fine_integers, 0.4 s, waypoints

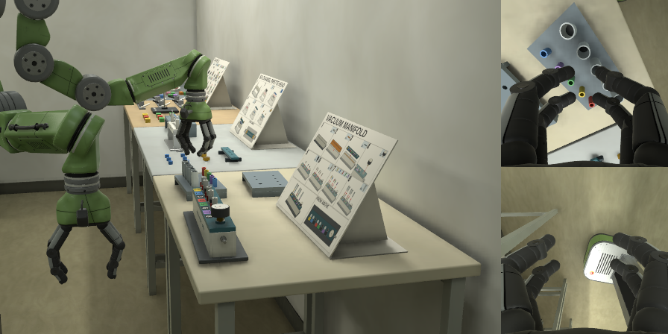R 367 -461 934, 0 0 -100, -96 -27 0, 68, tips 18 -42 146, 18 42 146, -18 42 146, -18 -42 147. L 481 353 981, -1 -1 -100, -93 36 0, 24, tips 19 20 147, 18 -20 147, -18 -19 146, -18 19 146. Base. Camera 680 -1531 1384, -2 97 -23, 100 2 0
36698,-46139,93416,24999,-18969,-10,6769,1843,-4208,14644,1842,4161,14629,-1842,4198,14622,-1842,-4168,14656,48065,35282,98141,17745,-25772,63,2360,1869,1989,14674,1842,-1971,14670,-1842,-1864,14616,-1842,1862,14617,0,0,0

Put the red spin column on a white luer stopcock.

36682,-46089,93445,24993,-18964,-13,6822,1843,-4229,14645,1842,4244,14634,-1842,4231,14624,-1842,-4238,14657,50300,45365,94810,17898,-25763,-8,2404,1865,1967,14667,1842,-2002,14663,-1842,-1822,14618,-1842,1820,14618,2,2,2
